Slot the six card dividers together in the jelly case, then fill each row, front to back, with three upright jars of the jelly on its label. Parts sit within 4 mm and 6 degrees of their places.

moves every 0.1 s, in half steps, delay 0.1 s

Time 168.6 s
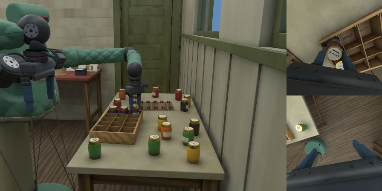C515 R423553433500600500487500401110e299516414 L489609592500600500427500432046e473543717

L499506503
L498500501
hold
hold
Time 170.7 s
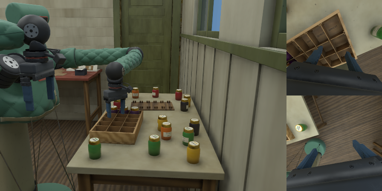C515 R423553433500600500487500401110e299516414 L466599530500600500427500432070e484537652

L461496402
L461498402
L461498403
L462498405
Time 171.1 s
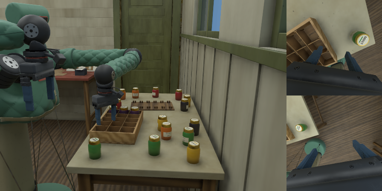C515 R423553433500600500487500401110e299516414 L457599508500600501427500432070e481538629

L466500414
L472506432
L483510457
L490510478
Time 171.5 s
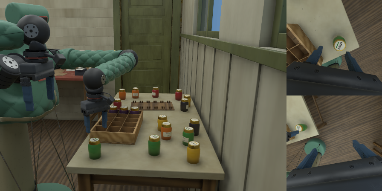C515 R423553433500600500487500401110e300516413 L451600490500600501427500432070e476539613

L495504494
hold
hold
L499498503
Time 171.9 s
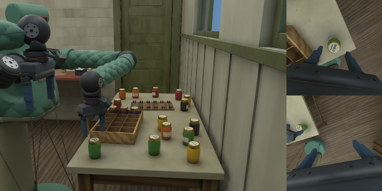C515 R423553433500600500487500401110e300516413 L450602488500600500427500432070e476540612

L499500503
L499508503
L497518503
L497532503
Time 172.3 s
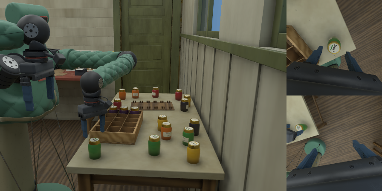C515 R423553433500600500487500401110e299516413 L450604488500600500427500432070e476541612

L498540505
L500534504
L499520503
L498508501
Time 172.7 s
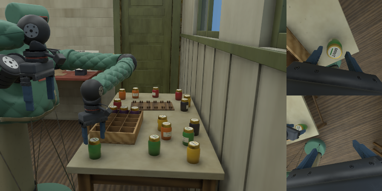C515 R423553433500600500487500401110e299516413 L450611488500600500427500432070e476545612

hold
hold
L497496503499500498460
L497496503499500498460
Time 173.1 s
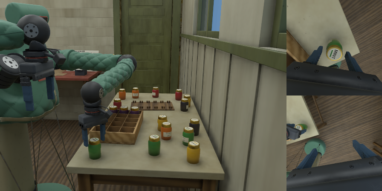C515 R423553433500600500487500401110e299516413 L450612488500600500427500432070e476545612

L499496503500500500460
L499496503500500500460
L499498503500500500490
L498498501500500500490
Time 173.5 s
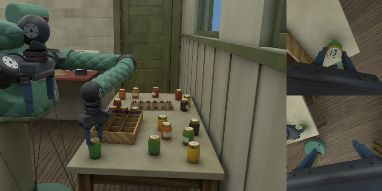C515 R423553433500600500487500401110e299516413 L450612488501600500427500432046e476545612

L498498501500500500490
hold
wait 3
L499482503
L499464503
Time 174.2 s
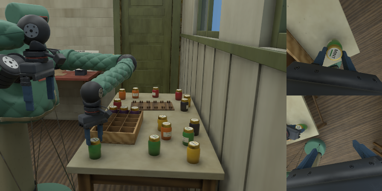C515 R423553433500600500487500401110e300516413 L450612488501600500427501432046e476544612

L498434510
L497410519
L501402537
L501412556
